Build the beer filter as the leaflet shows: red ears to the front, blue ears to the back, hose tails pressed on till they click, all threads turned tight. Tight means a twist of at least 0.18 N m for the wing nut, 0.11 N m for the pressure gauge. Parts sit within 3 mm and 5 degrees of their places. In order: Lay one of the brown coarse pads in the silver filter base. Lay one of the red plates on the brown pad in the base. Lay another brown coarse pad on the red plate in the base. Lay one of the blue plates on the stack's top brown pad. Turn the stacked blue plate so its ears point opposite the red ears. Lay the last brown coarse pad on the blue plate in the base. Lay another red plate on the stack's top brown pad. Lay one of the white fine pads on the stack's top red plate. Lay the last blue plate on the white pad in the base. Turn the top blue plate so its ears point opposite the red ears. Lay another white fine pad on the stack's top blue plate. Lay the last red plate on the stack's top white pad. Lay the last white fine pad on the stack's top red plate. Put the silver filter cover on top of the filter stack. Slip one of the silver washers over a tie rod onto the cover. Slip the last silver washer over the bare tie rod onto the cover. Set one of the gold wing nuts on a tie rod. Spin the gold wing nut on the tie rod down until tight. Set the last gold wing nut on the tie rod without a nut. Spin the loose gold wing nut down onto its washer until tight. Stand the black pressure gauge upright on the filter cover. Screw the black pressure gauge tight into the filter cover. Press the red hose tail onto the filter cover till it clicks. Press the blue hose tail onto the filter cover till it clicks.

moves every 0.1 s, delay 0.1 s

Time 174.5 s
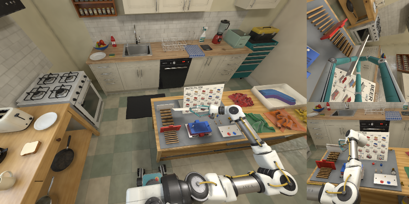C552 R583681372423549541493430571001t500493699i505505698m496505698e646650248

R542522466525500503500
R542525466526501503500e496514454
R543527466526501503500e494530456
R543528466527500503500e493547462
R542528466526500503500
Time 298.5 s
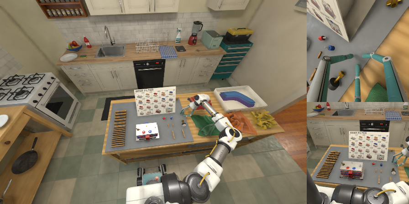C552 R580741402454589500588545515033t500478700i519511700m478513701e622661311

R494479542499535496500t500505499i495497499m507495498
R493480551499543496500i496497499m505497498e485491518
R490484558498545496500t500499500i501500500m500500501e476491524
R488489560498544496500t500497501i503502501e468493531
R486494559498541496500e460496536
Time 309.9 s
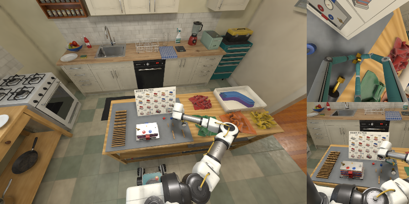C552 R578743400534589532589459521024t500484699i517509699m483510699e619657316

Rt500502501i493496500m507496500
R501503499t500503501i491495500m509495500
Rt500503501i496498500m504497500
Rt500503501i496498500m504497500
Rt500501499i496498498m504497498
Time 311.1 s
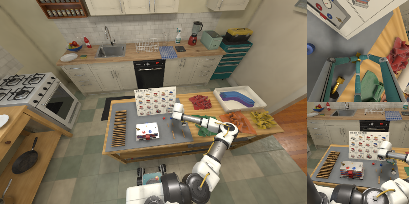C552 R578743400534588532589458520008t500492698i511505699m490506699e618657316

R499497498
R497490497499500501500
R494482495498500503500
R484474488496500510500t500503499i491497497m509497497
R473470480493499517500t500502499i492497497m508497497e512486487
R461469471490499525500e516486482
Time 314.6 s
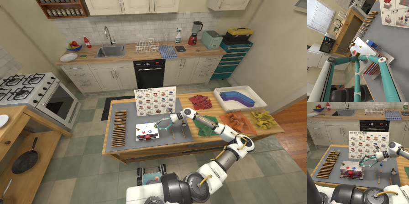C552 R507710349414546481545589510005t500492697i509503699m491503699e632660298

R500506499
R500505499
R499504499
R500503499500501499500
R499503499
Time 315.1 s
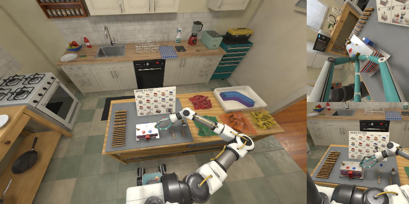C552 R508713349417552481551585511005t500492697i509503699m491503699e632659299

R499504499
R499505499
R499505499
R499504499
hold
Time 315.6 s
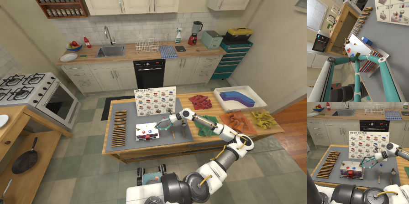C552 R508715349417552482551585510004t500492697i509503699m491503699e632660299

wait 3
Rt500500501i498499499m504499498
Rt500497501i502502501m499501500
R498499498t500493502i507505502m494504501
Rt500491502i509506502m492505502
Rt500492502
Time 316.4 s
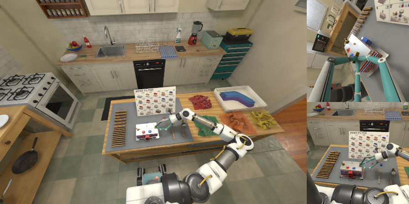C552 R508715349417552482551585510008t500488699i509505698m491505698e631660299

Rt500495501
Rt500498500
Rt500501499
R501499500
R504499500
R508498501t500501500
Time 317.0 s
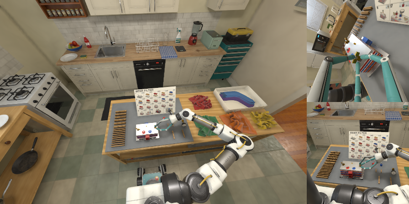C552 R508715349417552482551585510019t500483699i514508699m486508699e632660299

R511498501
R514497502
R515496502
R513496501
hold
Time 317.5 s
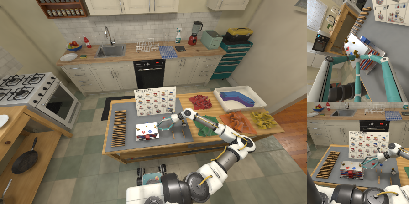C552 R513715350417552482551585510019t500484699i514508699m486508699e633660296

R503497500
R500498499
hold
hold
R499494499t500496500i503502500m497502500
R499489499500499500500t500491500i508504500m492505500
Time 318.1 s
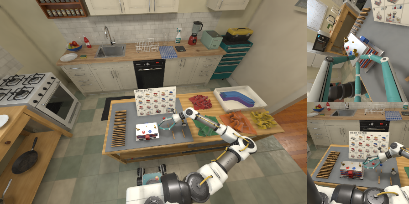C552 R515714351417552482551585510019t500484699i514508699m486508699e633660295

R498481500501496498500t500487500i511506500m489507500e497491506
R496477501502492496500
R491478503504483492500
R486483504505474488500
R482488505508465485500
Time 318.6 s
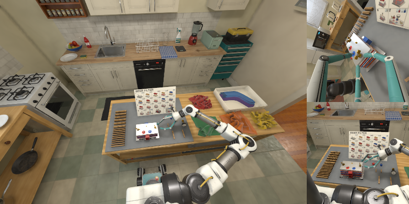C552 R514707351421556475554583518045t500471699i525514699m475515699e629655303

R480492505510460483500
R479494504512458483500
R479495503514458484500
R478496502516458485500e437480547
R478496501518457487500
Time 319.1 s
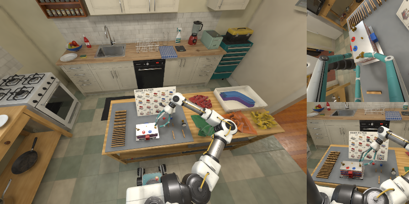C552 R509706351456575451549566557046t500471699i525515699m475515699e606650325

R479496500519458489500
R480497499519458492500
R481497499520459494500
R482497498521458497500
R482497497522458499500e475490509
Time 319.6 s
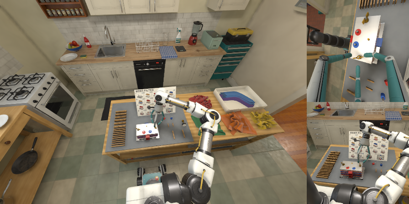C552 R505707352492591458513542590046t500471699i525515699m475515699e587644335

R483498496522457501500e485490505
R484498496521457504500
R485498496520457506500
R486499496519457509500
R487499497518458510500
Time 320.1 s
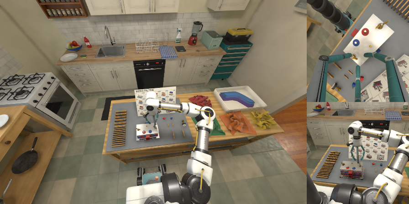C552 R500708353505599486459515590046t500471699i525515699m475515699e584643337

R488499498516462511500
R490499498513468510500
R493499498509478507500
R496499498505486504500
hold
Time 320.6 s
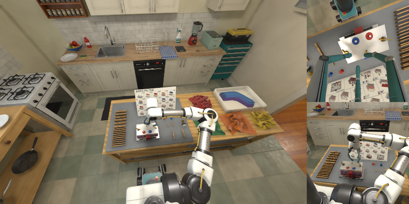C552 R495708354494600504423493564046t500471699i525515699m475515699e589646335

R498499499
hold
hold
R499506499
R499513499
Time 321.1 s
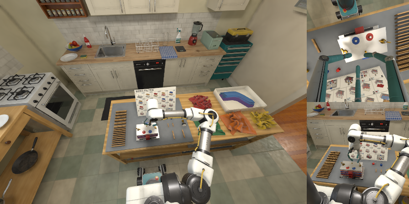C552 R495708354493600505421491560046t500471699i525515699m475515699e589646335

R499515499
R499512499
R500506503500497501500
R502502507500494500500
R507500510500491500500
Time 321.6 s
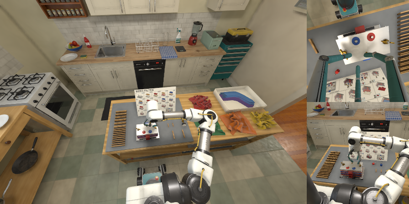C552 R495713355493600505420491559046t500471699i525515699m475515699e590649335

R512500510500488500500
R518499505501487500500
R522499498501486500500
R521499488501486500500t500498501
R516499479500486500500
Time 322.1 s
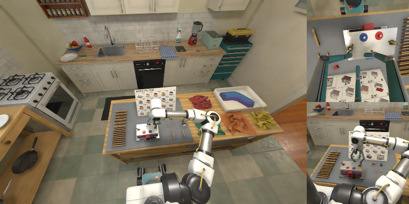C552 R501713357492600504411491545044t500473699i525515699m475515699e596650332

R507499473500486500500
R499499471500486500500t500497501
R489500472500486499500t500497501
R481500476500486499500
R475499485500486499500
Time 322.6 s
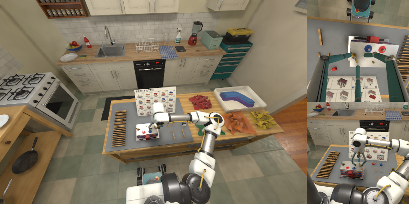C552 R501713347491600503404491527047t500468700i525515699m475515699e597651332

R473499494499486500500t500500499
R475499504499486500500t500502499
R480499511500486500500
R488499517500487500500t500505499
R496499520501487501500t500506499
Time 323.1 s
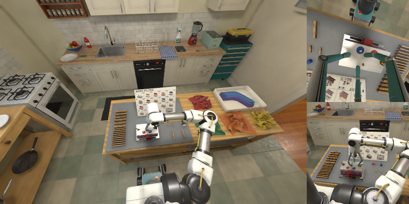C552 R493713348492600500401492508048t500467700i525515699m475515699e589651336

R507499519500486501500
R515499515501486500500t500503499
R522499507500486500500
R524499498500486500500t500499500
R523499487500486500500t500497501
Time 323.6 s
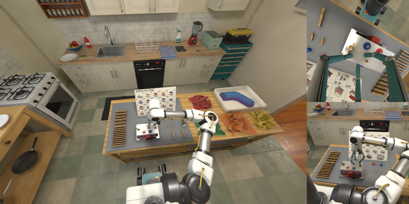C552 R498713353491600499401491490043t500475698i525515699m475515699e594653334

R519499479500486500500t500495501
R511499473500486499500t500495501
R502499471500486499500t500496501
R492499472500486499500t500496501
R484499476500486500500
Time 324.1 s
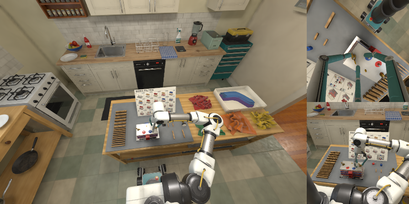C552 R503713345492600497404491472047t500468700i525515699m475515699e598653331

R478499484500486500500e485498509
R476500492500486500500t500503500
R477500502500486500500t500504500
R481499511500486500500t500505500
R488498517500486500500t500505499
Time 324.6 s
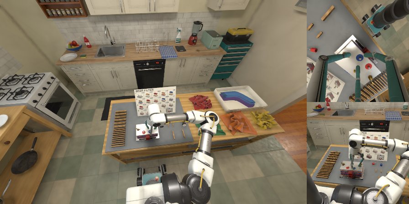C552 R495712341492600496412491454047t500468700i525515699m475515699e590651334

R497499521500487500500t500504499
R508499520500487500500t500503499
R517499516500486500500
R523499508501486500500t500499500
R526499500501486500500t500496501
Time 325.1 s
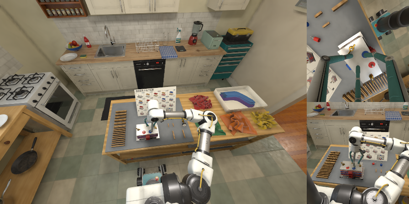C552 R498712348493600494421491439042t500476699i525515699m475515699e592652334

R525500490501486500500t500495501
R522500481500486500500t500494501
R514500475500486500500t500495501
R506499471500486500500t500496501
R495499472500486500500
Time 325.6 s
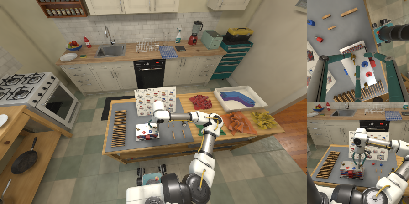C552 R506712342494600494434491425048t500468700i525515699m475515699e599653330

R487499476500486499500e492497505
R480499484500486499500t500503499
R477499493500486500500t500504499
R478499503499486500500t500505499
R481499511499486500500t500505499
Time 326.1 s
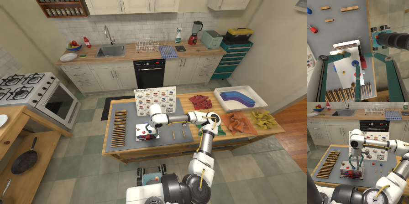C552 R500712337496600492449491414047t500468700i525515699m475515699e593652333

R489499518500486500500t500504499
R497499522500486500500
R508499521501486500500
R517499518500486500500t500498500
R524500511501487500500t500496501
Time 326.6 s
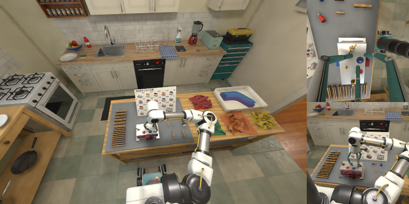C552 R500711344497600491466491406043t500475698i525515699m475515699e591653335

R527500503500486500500t500495501
R527500493500486500500t500494502
R524499484500486500500t500495501
R516499478500487500500t500497501
R508499474500487500500e511498493
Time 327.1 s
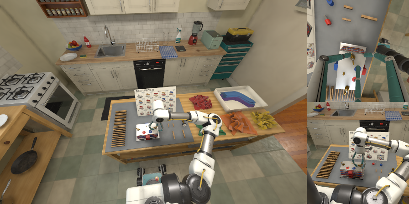C552 R509712342498600491484491402048t500467700i525515699m475515699e599654330

R497499474500486500500t500502500
R489499478500486499500
R482499485500486499500t500505499
R478499493500486500500
R478499503500486500500t500505499
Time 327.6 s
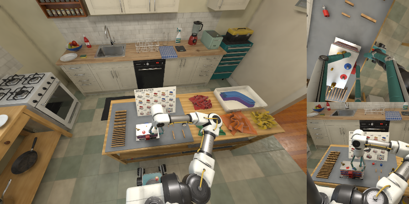C552 R506712335501600491502491400047t500469700i525515699m475515699e595654332

R481499511500486500500t500504499
R489499519500486500500
R497500522500486500500t500499500
R505500520500488500500
R508500515500491500500t500495501
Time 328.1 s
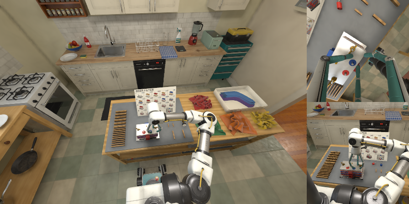C552 R503712342502600491521491403042t500476698i525515699m475515699e590655335

R507500509500494500500t500494501
Rt500493501
R501499501t500493501
Rt500495501
Rt500495501
